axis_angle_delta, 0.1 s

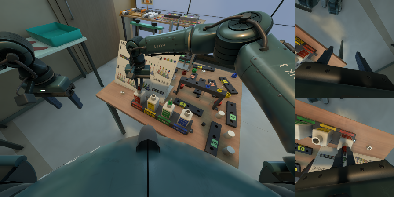R 509 47 167, 0 1 -100, 3 100 1, 12. L 337 300 233, 1 0 -100, 0 100 0, 70. Base. Head 0 50. Camera 106 0 547, 64 0 -77, 0 -100 0

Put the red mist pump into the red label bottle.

right position: 0.0 0.1 -0.8; rotation: 0.50 -0.85 0.17 0.1; gripper: 0.9
left position: 0.0 0.0 0.0
base: 0.0 0.0 0.0
head: 0.0 -0.1
